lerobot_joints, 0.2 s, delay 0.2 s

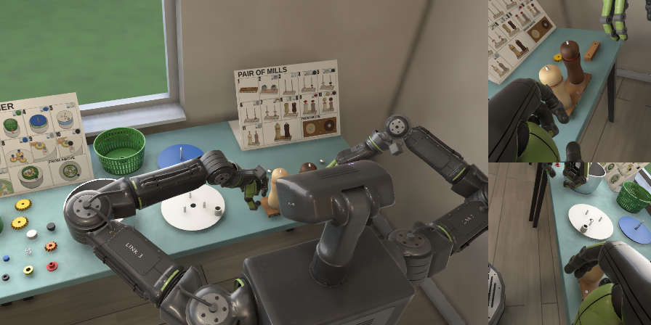R joints 77 80 -61 111 124 -81 -24, 354 -277 218, -25 13 -96, 46 89 0, 73, tips 15 2 124, 24 88 125, 6 91 125, -10 40 66, -22 39 60. L joints 103 38 -91 120 93 -49 48, 370 -26 218, -28 -28 -92, -72 70 0, 13, tips 18 -27 107, 17 -67 108, 6 -44 74, -10 -40 66, -22 -39 59. Torso joints 368. Base. Camera -336 341 1079, 68 -29 -67, -34 -94 6
{"right_j1.pos": 77.0, "right_j2.pos": 79.6, "right_j3.pos": -60.6, "right_j4.pos": 110.7, "right_j5.pos": 124.3, "right_j6.pos": -80.5, "right_j7.pos": -23.9, "right_grip.pos": 76, "right_thumb_x.pos": 15.3, "right_thumb_y.pos": 1.5, "right_thumb_z.pos": 124.4, "right_index_x.pos": 23.6, "right_index_y.pos": 88.2, "right_index_z.pos": 125.5, "right_middle_x.pos": 6.2, "right_middle_y.pos": 91.3, "right_middle_z.pos": 125.4, "right_ring_x.pos": -9.8, "right_ring_y.pos": 40.1, "right_ring_z.pos": 66.0, "right_little_x.pos": -21.7, "right_little_y.pos": 39.3, "right_little_z.pos": 59.6, "left_j1.pos": 102.8, "left_j2.pos": 38.0, "left_j3.pos": -91.1, "left_j4.pos": 119.6, "left_j5.pos": 93.3, "left_j6.pos": -49.1, "left_j7.pos": 48.3, "left_grip.pos": 13, "left_thumb_x.pos": 17.6, "left_thumb_y.pos": -27.2, "left_thumb_z.pos": 106.5, "left_index_x.pos": 17.3, "left_index_y.pos": -66.5, "left_index_z.pos": 107.6, "left_middle_x.pos": 6.2, "left_middle_y.pos": -43.7, "left_middle_z.pos": 74.1, "left_ring_x.pos": -9.6, "left_ring_y.pos": -39.9, "left_ring_z.pos": 66.1, "left_little_x.pos": -21.5, "left_little_y.pos": -38.8, "left_little_z.pos": 59.5, "t1.pos": 368.0, "forward.pos": 0.0, "left.pos": 0.0, "turn_left.pos": 0.0}

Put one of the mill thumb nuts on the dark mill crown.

{"right_j1.pos": 76.0, "right_j2.pos": 73.4, "right_j3.pos": -60.8, "right_j4.pos": 96.1, "right_j5.pos": 112.6, "right_j6.pos": -76.7, "right_j7.pos": -21.6, "right_grip.pos": 40, "right_thumb_x.pos": 15.2, "right_thumb_y.pos": 19.6, "right_thumb_z.pos": 124.6, "right_index_x.pos": 23.6, "right_index_y.pos": 71.2, "right_index_z.pos": 125.5, "right_middle_x.pos": 6.2, "right_middle_y.pos": 71.1, "right_middle_z.pos": 125.6, "right_ring_x.pos": -9.8, "right_ring_y.pos": 40.0, "right_ring_z.pos": 65.6, "right_little_x.pos": -21.5, "right_little_y.pos": 39.3, "right_little_z.pos": 59.7, "left_j1.pos": 102.8, "left_j2.pos": 38.0, "left_j3.pos": -91.1, "left_j4.pos": 119.8, "left_j5.pos": 93.3, "left_j6.pos": -49.1, "left_j7.pos": 48.4, "left_grip.pos": 13, "left_thumb_x.pos": 16.9, "left_thumb_y.pos": -27.2, "left_thumb_z.pos": 105.7, "left_index_x.pos": 16.8, "left_index_y.pos": -66.5, "left_index_z.pos": 107.5, "left_middle_x.pos": 6.1, "left_middle_y.pos": -43.8, "left_middle_z.pos": 74.2, "left_ring_x.pos": -9.7, "left_ring_y.pos": -39.8, "left_ring_z.pos": 66.1, "left_little_x.pos": -21.3, "left_little_y.pos": -38.7, "left_little_z.pos": 59.5, "t1.pos": 368.0, "forward.pos": 0.0, "left.pos": 0.1, "turn_left.pos": 0.0}
